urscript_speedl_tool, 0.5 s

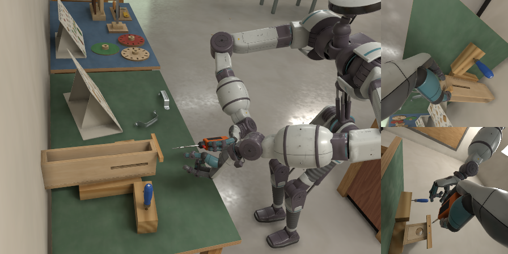R 198 921 1119, -94 7 -32, 25 -50 -83, 36, tips 16 30 152, 29 84 155, 6 88 154. L 104 882 963, -97 8 22, -10 -99 -5, 23, tips 21 -28 153, 22 -88 155, 9 -54 93. Base. Camera 1888, 8 60 80, 99 -13 0

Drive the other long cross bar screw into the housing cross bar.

speedl(in_tool([-0.003, 0.001, 0.043, 0.00, -0.01, 0.01]), a=5) # right
rq_move(211) # right
set_thumb([0.000, 0.000, 0.000]) # right
set_index([0.000, 0.000, 0.000]) # right
set_middle([0.000, 0.000, 0.000]) # right
speedl(in_tool([0.000, 0.000, 0.000, 0.00, 0.00, 0.00]), a=5) # left
rq_move(206) # left
set_thumb([0.000, 0.000, 0.000]) # left
set_index([0.000, 0.000, 0.000]) # left
set_middle([0.000, 0.000, 0.000]) # left
set_base([0.000, 0.000, 0.000])
